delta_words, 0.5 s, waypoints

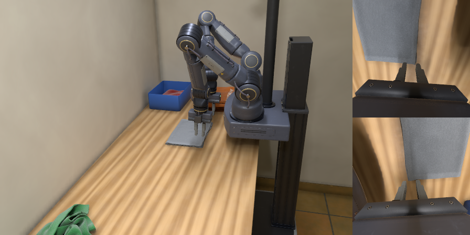R 156 733 1650, -1 100 0, -95 -1 32, 25. L 79 732 1404, -5 100 2, 95 6 -31, 24. Base. Camera 809, -2 41 91, 100 5 0

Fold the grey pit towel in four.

R up 1 tipaway 0 L left 1 up 2 away 1 tipaway 0 open 1 B498500499
